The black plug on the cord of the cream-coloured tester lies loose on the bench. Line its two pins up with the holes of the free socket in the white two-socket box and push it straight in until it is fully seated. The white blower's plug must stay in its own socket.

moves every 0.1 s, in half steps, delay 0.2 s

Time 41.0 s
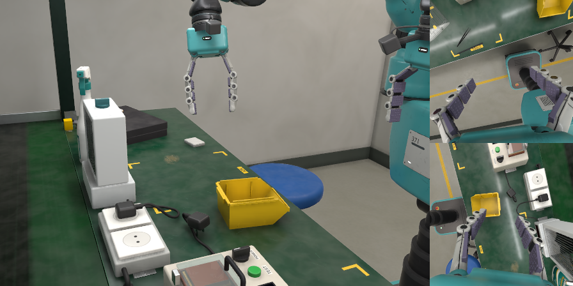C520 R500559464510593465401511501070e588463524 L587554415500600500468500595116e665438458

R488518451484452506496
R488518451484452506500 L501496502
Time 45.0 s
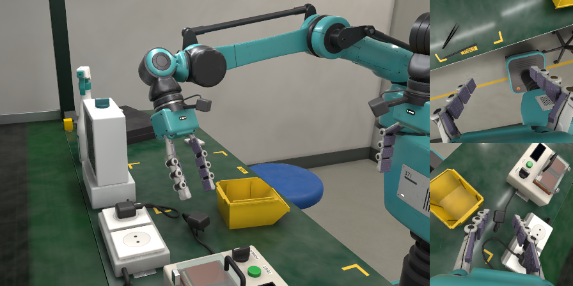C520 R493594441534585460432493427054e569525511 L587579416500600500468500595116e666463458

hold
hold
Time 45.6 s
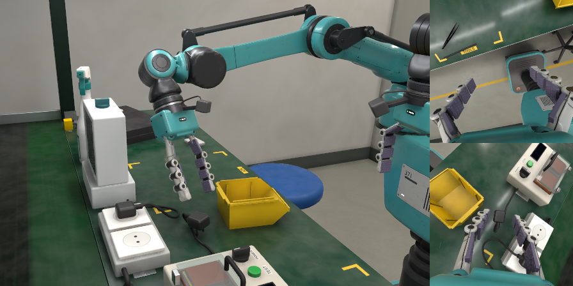C520 R493595441534585460432493427054e568526511 L587579416500600500468500595116e665463458

R502552500497504495500
R508544494
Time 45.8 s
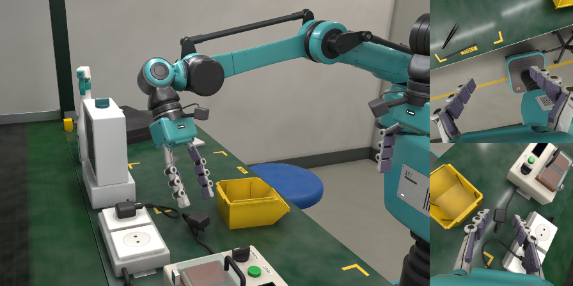C520 R493599441535584458431493428054e567528511 L587579416500600500468500595116e665463458

R511532490
R511524490
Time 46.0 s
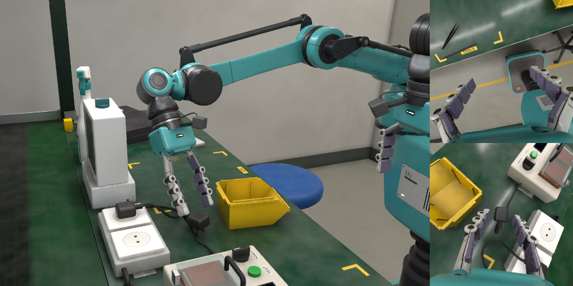C520 R493604441535583457430493429054e566531512 L587579416500600500468500595116e665463458

hold
R504506499
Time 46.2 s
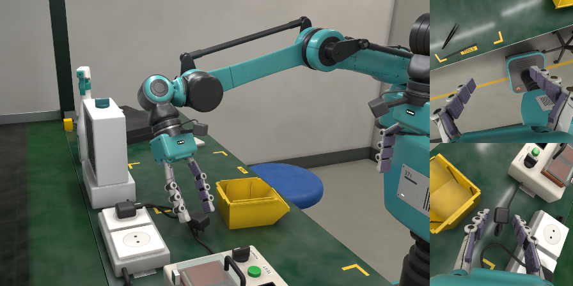C520 R493607440536583457429493429054e566533511 L587579416500600500468500595116e665463458

hold
R502498500500500500460
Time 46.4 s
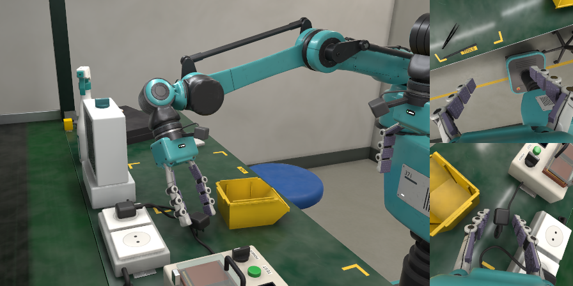C520 R494608439536583457429494429054e566533511 L587579416500600500468500595116e665463458

R502496500500500500460
R502496500500500500460
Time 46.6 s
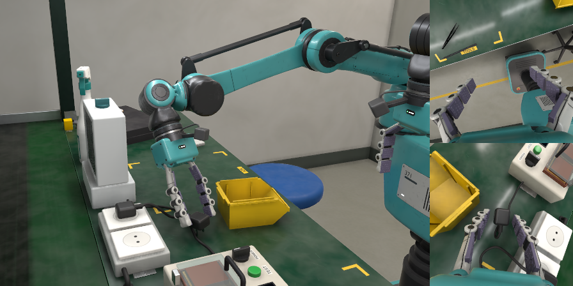C520 R494608439536583457429494429054e566533511 L587579416500600500468500595116e665463458

R501496502500500500463
hold
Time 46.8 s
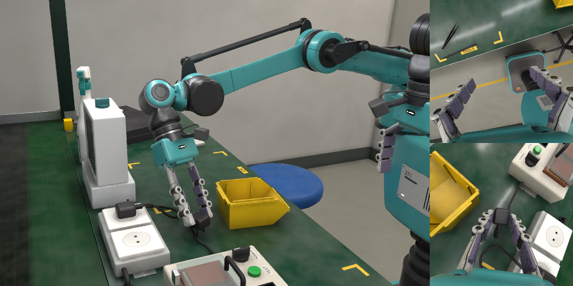C520 R494608439536583457429494429035e566534511 L587579416500600500468500595116e665463458

hold
R500482500500510500500
R497468497500520500500
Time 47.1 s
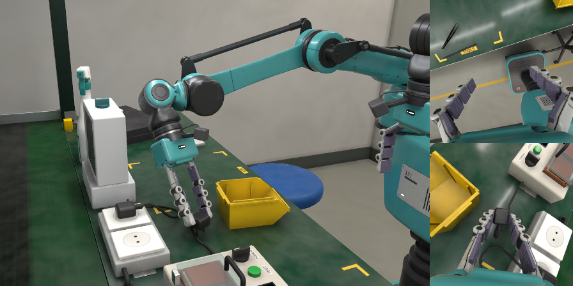C520 R494608439536583457429494429034e566534511 L587579416500600500468500595116e665463458

R493456494502532499500
R490450491502540499500
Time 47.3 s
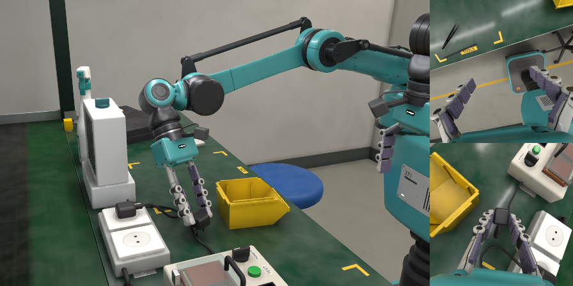C520 R494608439535583457429494430034e566533511 L587579416500600500468500595116e665463458

R486456488503546497500
R485462486502548499500
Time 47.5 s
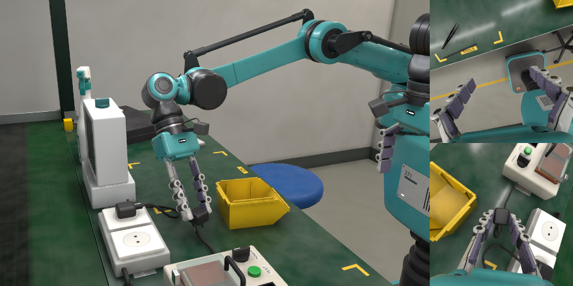C520 R493604439531583454422494438034e567528511 L587579416500600500468500595116e665463458

R483468485502550499500
R481470485502550499500
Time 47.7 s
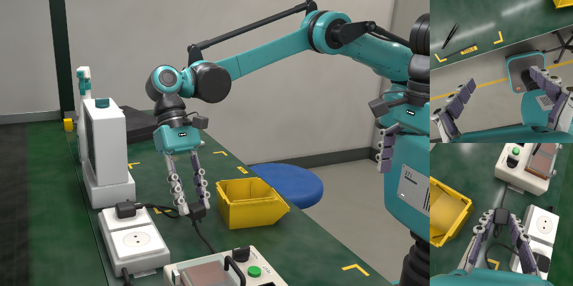C520 R492601437526583451415496448034e569523512 L587579416500600500468500595116e665463458

R481470485503550497500
R482472483505550497500
